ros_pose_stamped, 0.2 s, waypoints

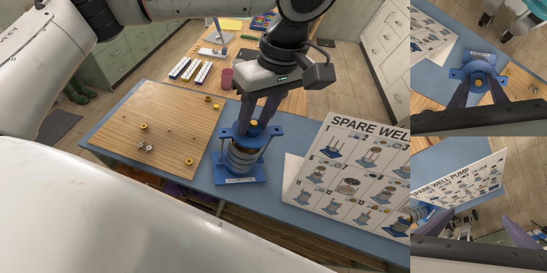R 361 -399 1201, 0 0 -100, -48 -88 0, 128. L 410 17 1054, 0 0 -100, -69 73 0, 45. Base. Head 23 54. Camera 137 28 1359, 54 23 -81, 39 -92 0
right_pose: {position: {x: 0.3612, y: -0.3994, z: 1.2011}, orientation: {x: 0.969, y: -0.247, z: -0.001, w: 0.000}}
right_gripper: {position: 0.1280}
left_pose: {position: {x: 0.4099, y: 0.0171, z: 1.0539}, orientation: {x: 0.370, y: -0.929, z: 0.000, w: 0.000}}
left_gripper: {position: 0.0454}
base: {forward: 0.0000, left: 0.0000, turn_left: 0.000}
head: {pan: 0.398, tilt: 0.950}

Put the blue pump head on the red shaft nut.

right_pose: {position: {x: 0.3609, y: -0.3994, z: 1.2012}, orientation: {x: 0.969, y: -0.247, z: -0.001, w: 0.000}}
left_pose: {position: {x: 0.4099, y: 0.0171, z: 1.0509}, orientation: {x: 0.370, y: -0.929, z: 0.000, w: 0.000}}
left_gripper: {position: 0.0361}
base: {forward: 0.0000, left: 0.0001, turn_left: 0.000}
head: {pan: 0.397, tilt: 0.948}
